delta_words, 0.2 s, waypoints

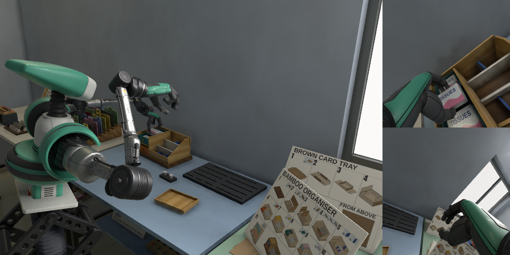R -72 350 1196, 43 87 26, 74 -50 45, 18, tips 15 30 124, 24 63 125, 7 63 125, -10 41 66, -21 39 59. L -211 703 1931, -1 100 0, -71 -1 -70, 45, tips 15 -16 125, 24 -75 125, 6 -75 125, -10 -43 56, -22 -42 51. Base. Camera 1605, 0 33 94, 100 -1 0

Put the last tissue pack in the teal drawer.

R right 0 open 1t500501500m500499500r500500500l500500500 L down 13 tipaway 0 close 15t501489499i499506499m500505499r500500500l500500500
